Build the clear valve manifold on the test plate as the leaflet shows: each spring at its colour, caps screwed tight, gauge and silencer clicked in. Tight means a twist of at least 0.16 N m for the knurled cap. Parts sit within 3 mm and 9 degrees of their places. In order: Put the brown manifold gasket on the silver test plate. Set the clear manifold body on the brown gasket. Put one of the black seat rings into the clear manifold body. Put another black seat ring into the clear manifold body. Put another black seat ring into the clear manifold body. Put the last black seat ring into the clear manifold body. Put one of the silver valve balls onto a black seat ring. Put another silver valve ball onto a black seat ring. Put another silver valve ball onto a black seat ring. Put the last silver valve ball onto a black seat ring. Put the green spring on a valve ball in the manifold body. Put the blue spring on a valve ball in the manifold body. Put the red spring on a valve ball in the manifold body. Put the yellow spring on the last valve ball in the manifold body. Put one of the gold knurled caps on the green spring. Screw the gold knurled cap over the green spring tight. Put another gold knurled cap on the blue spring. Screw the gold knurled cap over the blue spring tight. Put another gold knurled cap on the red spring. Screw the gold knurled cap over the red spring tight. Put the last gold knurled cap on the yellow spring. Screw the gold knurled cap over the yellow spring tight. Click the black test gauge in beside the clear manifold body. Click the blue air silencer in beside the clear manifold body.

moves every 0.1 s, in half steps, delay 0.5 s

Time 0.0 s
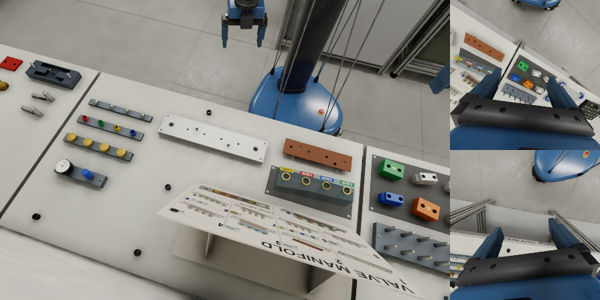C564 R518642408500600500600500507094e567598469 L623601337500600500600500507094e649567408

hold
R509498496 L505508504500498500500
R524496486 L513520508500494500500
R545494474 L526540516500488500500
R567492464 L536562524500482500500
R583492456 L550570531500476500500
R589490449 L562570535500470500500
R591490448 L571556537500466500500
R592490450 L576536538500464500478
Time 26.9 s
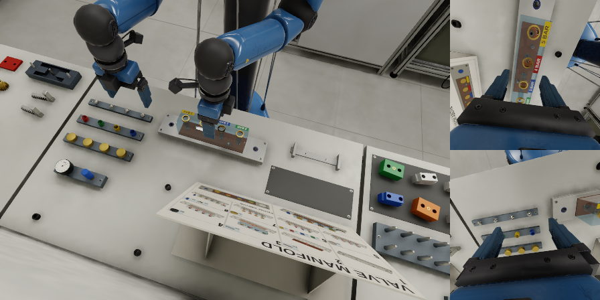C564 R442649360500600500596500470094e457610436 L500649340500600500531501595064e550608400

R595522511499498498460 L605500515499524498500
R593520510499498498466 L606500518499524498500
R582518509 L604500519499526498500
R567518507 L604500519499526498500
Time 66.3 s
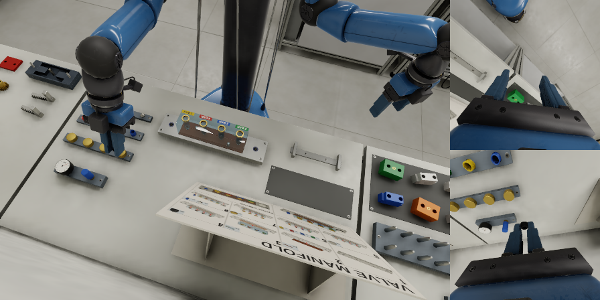C564 R441645319488592462596500471015e457606419 L616645354500600500595500531064e566610411

R569504548506500498500
R553504536
R537506526
R521508515501500498500
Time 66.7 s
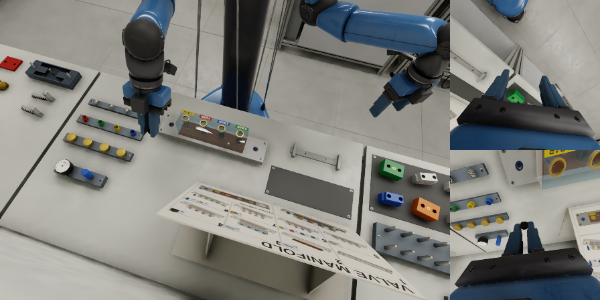C564 R461645333489593465596501471015e461609430 L616645353500600500595500531064e566610411

R508510506
R502506501
hold
hold
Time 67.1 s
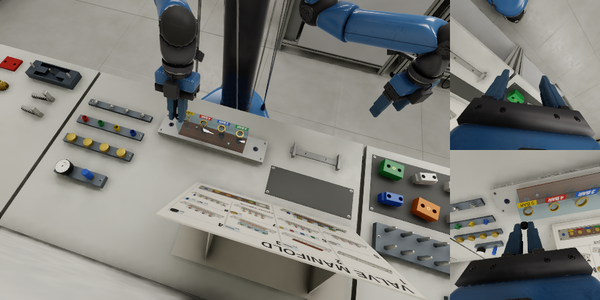C564 R476646343490594468596501471015e462610437 L616645354500600500595500531064e566610411

R500506500
R499514498
R499514498
R499508498
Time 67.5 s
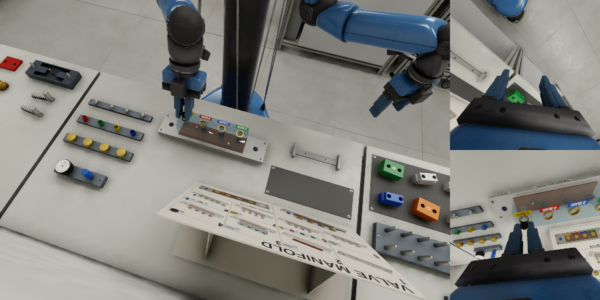C564 R478647345491595469596500471015e462610438 L616645353500600500595500531064e566610411

R499504498490498503500
R499500498479498506500
R500500500475500507500
R500498500477500507500
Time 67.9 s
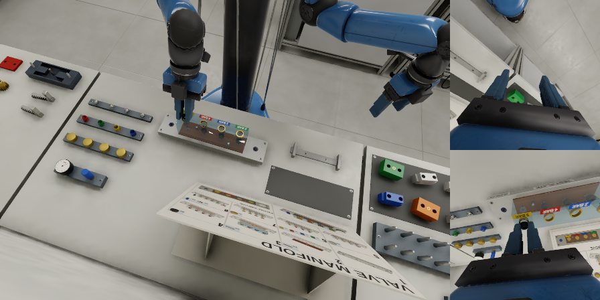C564 R478649345491595469596500471015e462610438 L616645354500600500595500531064e566610411

R500500500487500504500
R500500500
hold
L500500500
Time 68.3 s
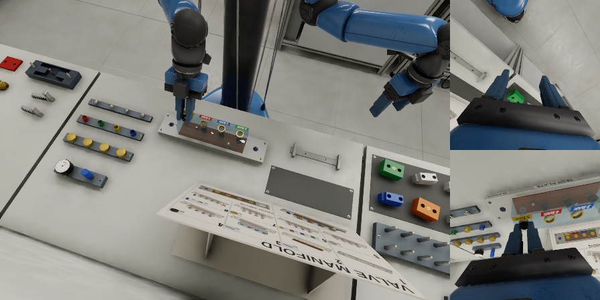C564 R479650345488591460596500471015e461610442 L616645354500600500595500531064e566610411

R499500498500500500510
R499500498500500500509
hold
hold
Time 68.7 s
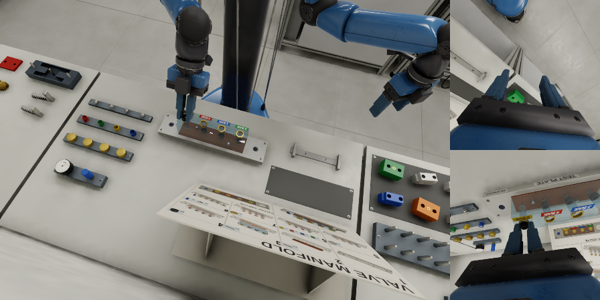C564 R479650345486587453596500471015e459610447 L616645354500600500595500531064e566610411

hold
hold
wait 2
R497486503
R491474505504500499500
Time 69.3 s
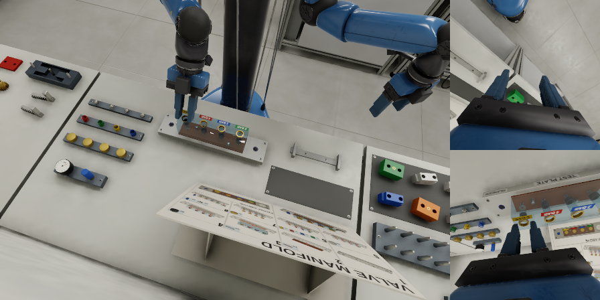C564 R478650345486587453596500471024e459610447 L616645354500600500595500531064e566610411

R472480511511500497500
R451494519519500494504
R435512526527500492500
R423528529533500490500
R418534533534500490500
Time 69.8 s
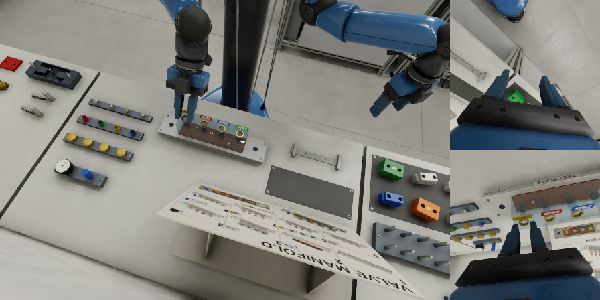C564 R478649345486587453596500471024e459610447 L616645354500600500595500531064e566610411

R418534533535500492500
R425530529531502493500
R438530525527502494500
R456530520520500496500
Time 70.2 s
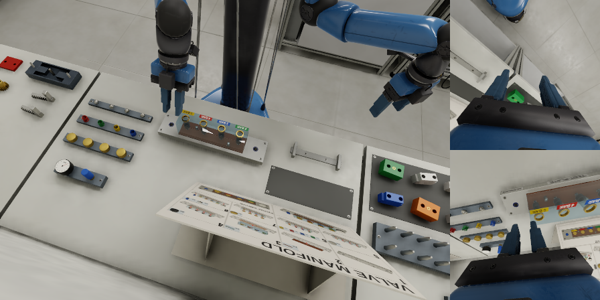C564 R469647349490593465596500472024e459610446 L616645354500600500595500531064e566610411

R470530513513500496500
R485524507
R494516502
R501508502501500502500
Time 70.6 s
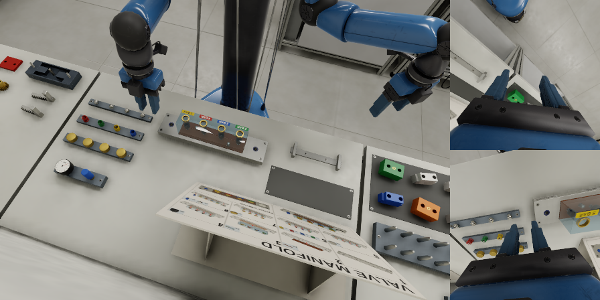C564 R451655356497599489596500471028e459610441 L616645354500600500595500531064e566610411

hold
hold
R500500500
R500502500
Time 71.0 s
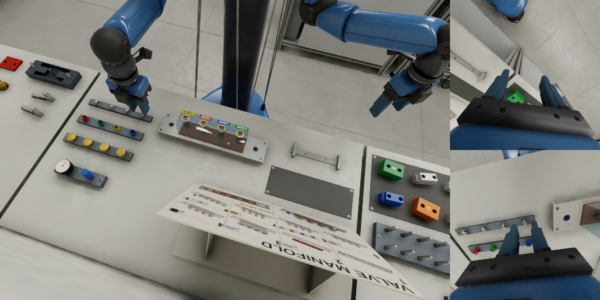C564 R444661359501600500596499471028e458610437 L616645354500600500595500531064e566610411

R498510499
R498520499
R498524499
R500524500
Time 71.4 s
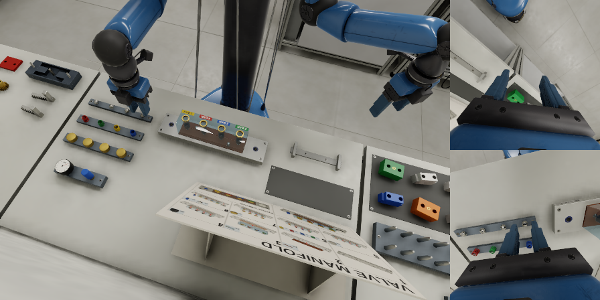C564 R444662359500600500596500471028e458610437 L616645354500600500595500531064e566610411

R500518500
R500510500
hold
hold
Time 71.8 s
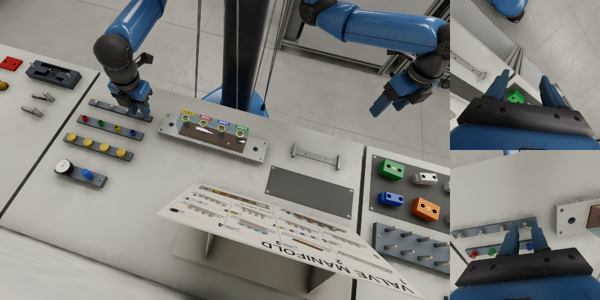C564 R444665359500600501596500471028e458610437 L616645354500600500595500531064e566610411

R501500502500500500472
hold
hold
hold
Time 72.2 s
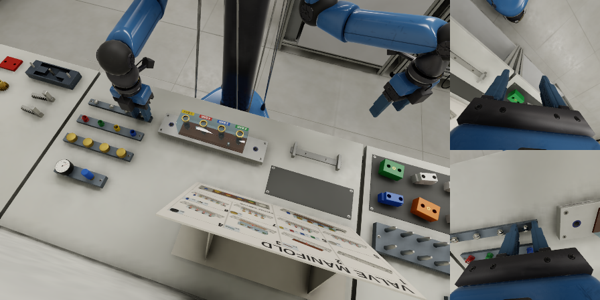C564 R444669359500600500596500471028e458610437 L616645354500600500595500531064e566610411

hold
hold
hold
hold
R500482500
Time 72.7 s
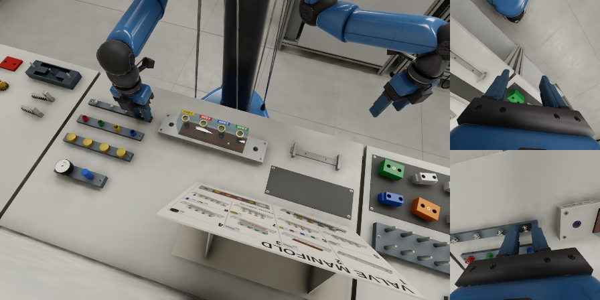C564 R444669359500600500596500471023e458610437 L616645354500600500595500531064e566610411

R502462499
R508440498
R517424495
R534426488
R551440483
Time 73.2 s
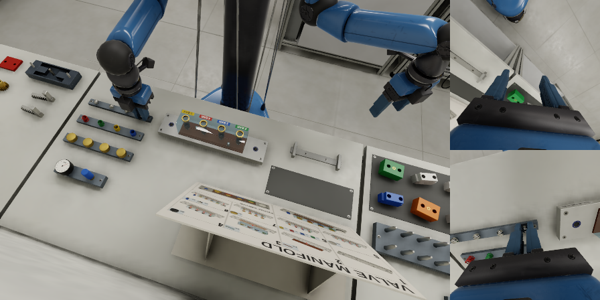C564 R444669359500600500596500471013e458610437 L616645354500600500595500531064e566610411

R570464477
R584486473
R593494470
R597496469
